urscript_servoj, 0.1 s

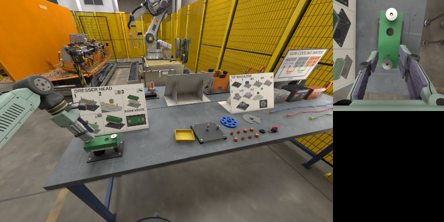R joints -76 101 75 84 62 101 74, 689 230 153, 1 -31 -95, -100 -3 0, 42. Torso joints 605. Base. Camera 241 -23 533, 79 -22 -57, -26 -96 0
servoj([-1.3346, 1.7682, 1.3099, 1.4678, 1.0849, 1.7693, 1.2859])
rq_move(166)
set_torso([0.605])
set_base([0.000, 0.000, 0.0000])

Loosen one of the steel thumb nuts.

servoj([-1.2878, 1.8297, 1.3800, 1.4228, 1.0819, 1.8125, 1.6208])
set_base([0.000, 0.000, 0.0001])
